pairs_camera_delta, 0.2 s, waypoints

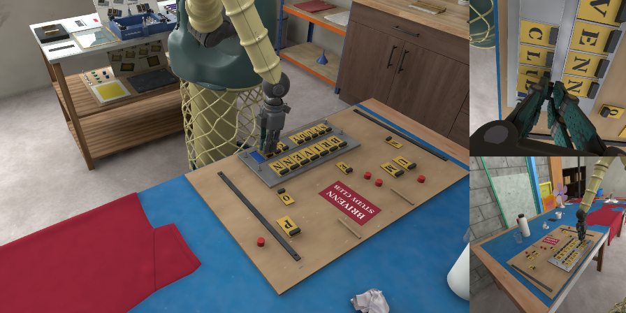R 116 -34 1247, -5 82 58, 43 54 -73, 11. Base. Camera 845, 0 -77 -64

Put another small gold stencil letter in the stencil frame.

position x=-20 y=+9 z=-5 rotation rx=-1.0 ry=-5.8 rz=-3.8 grip=-11 | base forward=+0 left=+0 turn_left=+0.0
